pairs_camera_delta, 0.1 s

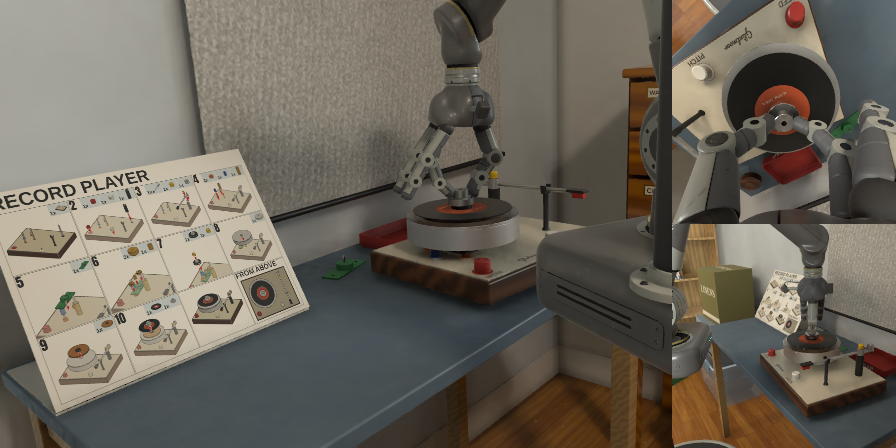R 223 -70 1139, 3 97 23, -99 6 -12, 22, tips 0 -23 175, 30 104 173, 0 21 178, -30 104 173. Base. Camera 390, -9 -97 -24

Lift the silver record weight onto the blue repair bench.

position x=-1 y=-5 z=-1 rotation rx=+0.0 ry=+0.0 rz=+0.1 grip=-15 thumb thumb_x=+0 thumb_y=+19 thumb_z=-8 index index_x=+0 index_y=+0 index_z=+0 middle middle_x=+0 middle_y=-27 middle_z=-12 ring ring_x=+0 ring_y=+0 ring_z=+0 | base forward=+0 left=+0 turn_left=+0.0
